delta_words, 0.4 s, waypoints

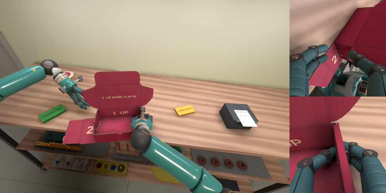R 18 554 418, 3 57 82, 100 -3 -1, 3, tips 0 -9 144, 12 10 146, -12 11 146. L -252 511 459, 72 57 -40, 50 -82 -28, 40, tips 0 30 146, 12 -28 147, -12 -28 147. Base. Camera 578, 4 70 71, 100 -6 0

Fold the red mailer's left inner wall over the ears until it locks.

R right 2 down 4 away 1 tipaway 1 close 2t500524486i500476487m500475486 L left 60 up 6 near 50 ccw 18 close 1t500500500i500500500m500500500 B500500500
